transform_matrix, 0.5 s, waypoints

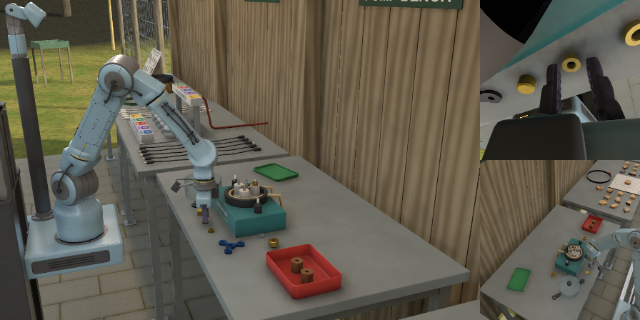R 434 -191 24, 0 0 -100, -30 -95 0, 27. Base. Camera 103 -1548 671, 30 90 -32, 95 -32 -1
matrix: 0.952 -0.305 0.001 0.434 -0.305 -0.952 -0.002 -0.191 0.002 0.002 -1.000 0.024; gripper: 0.027
base: 0.000 0.000 0.000

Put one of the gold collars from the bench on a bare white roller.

matrix: 0.952 -0.305 -0.007 0.433 -0.305 -0.952 -0.003 -0.194 -0.006 0.005 -1.000 0.012; gripper: 0.019
